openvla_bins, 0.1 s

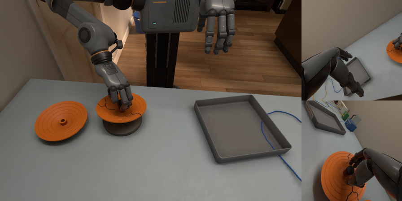R -102 3 595, -2 81 58, 62 46 -63, 41, tips 17 18 123, 26 75 125, 6 76 124, -13 40 66. L 156 -178 499, 0 68 73, -9 -73 68, 96, tips 17 13 122, 29 -106 123, 6 -107 125, -18 -107 121. Base. Camera 517, 0 -69 -73

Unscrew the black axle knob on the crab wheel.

128 128 129 127 156 148 110 128 128 128 128 128 128 128 128 128 128 128 128 128 128 128 128 128 128 255 128 128 128 128 128 128 128 128 128 128 128 128 128 128 128
